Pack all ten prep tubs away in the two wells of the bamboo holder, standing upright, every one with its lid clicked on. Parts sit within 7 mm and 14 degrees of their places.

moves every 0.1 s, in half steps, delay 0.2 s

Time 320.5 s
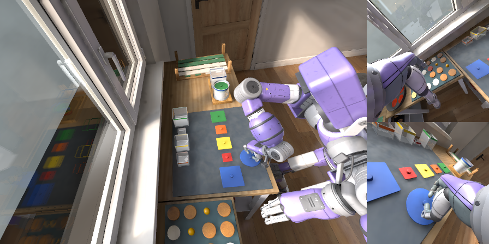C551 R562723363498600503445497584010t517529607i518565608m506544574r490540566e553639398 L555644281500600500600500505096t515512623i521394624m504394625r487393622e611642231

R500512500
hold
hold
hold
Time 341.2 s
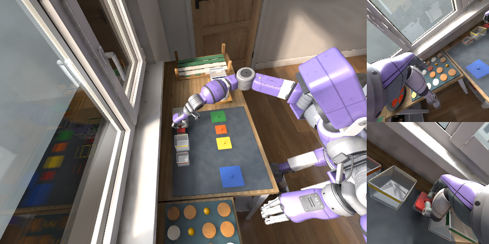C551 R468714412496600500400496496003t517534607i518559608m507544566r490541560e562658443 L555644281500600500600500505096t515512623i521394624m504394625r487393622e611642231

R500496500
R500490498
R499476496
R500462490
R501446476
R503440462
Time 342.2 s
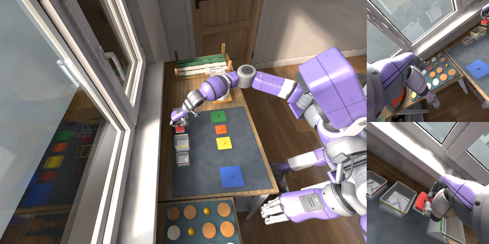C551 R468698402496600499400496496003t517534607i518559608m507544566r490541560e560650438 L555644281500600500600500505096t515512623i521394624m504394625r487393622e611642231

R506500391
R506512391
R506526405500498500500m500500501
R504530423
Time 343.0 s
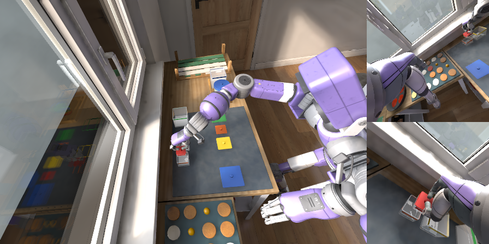C551 R470702365496600500400496492003t517534607i518559608m507544567r490541560e552651418 L555644280500600500600500505096t515512623i521394624m504394625r487393622e611642231

R500504500
hold
hold
R500500500
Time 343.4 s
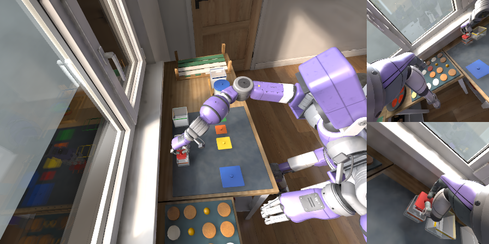C551 R470704364496600500400496492003t517534607i518559608m507544567r490541560e552651417 L555644281500600500600500505096t515512623i521394624m504394625r487393622e611642231

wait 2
R500506500500502500500
R502510500
R502514500500504500500
R500512502
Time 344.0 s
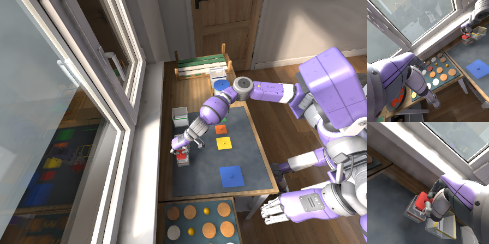C551 R470705364496600500400496493003t517534607i518559608m507544567r490541560e552652417 L555644281500600500600500505096t515512623i521394624m504394625r487393622e611642231

R500516502
R500518500
R500524500
R500526500
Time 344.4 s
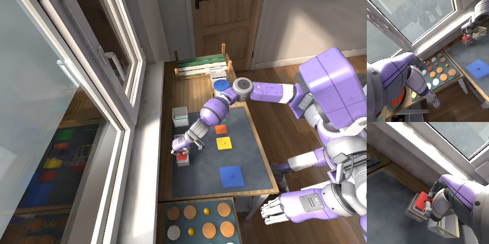C551 R470709364496600500400496495003t517534607i518559608m507544567r490541560e552653417 L555644281500600500600500505096t515512623i521394624m504394625r487393622e611642231

R500530500
R500530500
R500524500
R500518500
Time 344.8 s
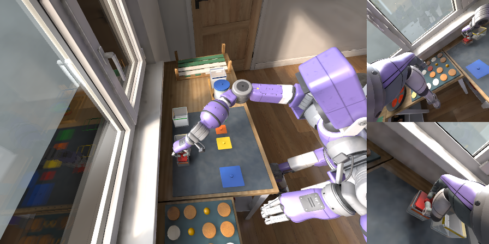C551 R470714364496600500400496494003t517534607i518559608m507544567r490541560e552655417 L555644281500600500600500505096t515512623i521394624m504394625r487393622e611642231

hold
hold
hold
hold
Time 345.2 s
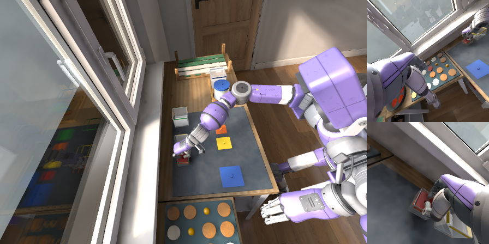C551 R470717364496600500400496494003t517534607i518559608m507544567r490541560e551657417 L555644281500600500600500505096t515512623i521394624m504394625r487393622e611642231

hold
Rt500501499i500499499
R500498500t500499500i500499500
Ri500501500
R500498500t500498500i500502500
R504492503500502500500t500498500i499504500m500500502r500499502
R511484508500504500500t500498500m500500505r500499504
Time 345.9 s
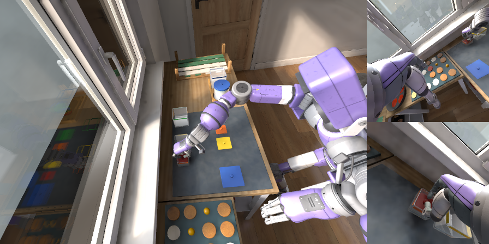C551 R470717364496600500400496494004t517533606i518560608m507544567r490541560e551657417 L555644281500600500600500505096t515512623i521394624m504394625r487393622e611642231

R525476521500508500500i500502500m500500505r500499505
R542472536500512500500m499500504r500500504
R561474552500518500500
R577480565500522498500m500500502
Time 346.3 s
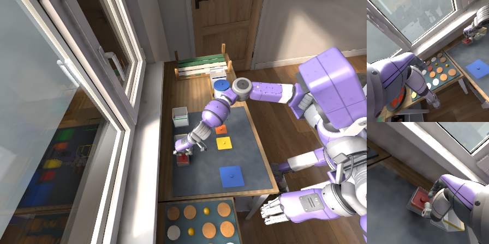C551 R474713367496600500400496499007t517531606i518563608m507544572r490540564e552655420 L555644280500600500600500505096t515512623i521394624m504394625r487393622e611642231

R590490574500526498500r500500501e539472583
R597498579500530498500m500500501
R600508584500530498500
R598512584500530498500
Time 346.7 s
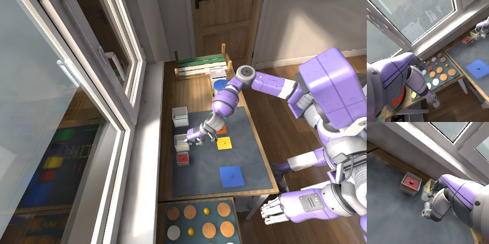C551 R493710383496600501402496518008t517531606i518563608m506543574r490540566e562648440 L555644280500600500600500505096t515512623i521394624m504394625r487393622e610642231

R600518586500530498500
R598518584500530498500
R589520576500528498500
R579520566500526498500
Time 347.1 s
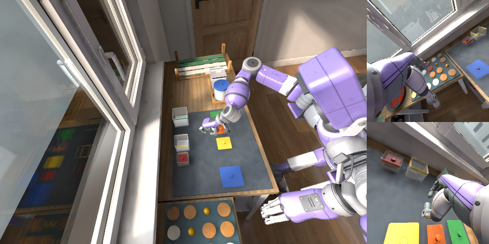C551 R514713400496600501408495539008t517531606i518563608m506543574r490540566e574650456 L555644281500600500600500505096t515512623i521394624m504394625r487393622e610642231

R560520550501518496500e542510536
R544518537500514498500e530504524
R525512521500508498500
R510508510
